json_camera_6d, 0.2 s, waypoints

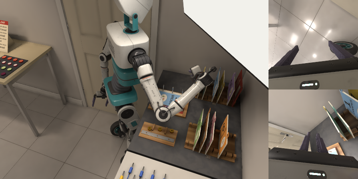R 388 -110 1353, -1 -21 98, 47 86 19, 25. L -350 157 2035, -31 78 55, 89 2 46, 128. Base. Camera 1860, -2 -75 -67
{"right": {"position": [0.388, -0.110, 1.353], "rotation": [0.884, -0.457, -0.093, 0.467, 0.863, 0.193], "gripper": 0.025}, "left": {"position": [-0.350, 0.157, 2.035], "rotation": [-0.348, -0.629, 0.695, 0.885, 0.023, 0.465], "gripper": 0.128}, "base": [0.000, 0.000, 0.000]}

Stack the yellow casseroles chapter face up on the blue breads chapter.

{"right": {"position": [0.415, -0.130, 1.363], "rotation": [0.821, -0.570, -0.022, 0.568, 0.814, 0.120], "gripper": 0.025}, "left": {"position": [-0.350, 0.157, 2.035], "rotation": [-0.348, -0.629, 0.695, 0.885, 0.023, 0.465], "gripper": 0.128}, "base": [0.000, 0.000, 0.000]}
